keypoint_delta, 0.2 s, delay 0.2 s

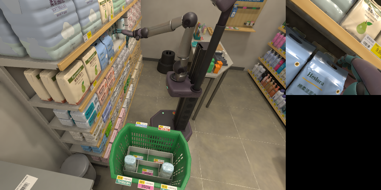R -190 471 1154, -66 74 11, -73 -67 13, 96, tips 15 -30 112, 21 124 113, 4 124 114, -13 125 110, -29 120 89. Base. Camera 1702, 1 69 72, 100 -2 0

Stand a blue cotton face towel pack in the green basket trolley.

R430507511488495503496486501t500500500i500499501m500500500r500500501l500500500 B500500500
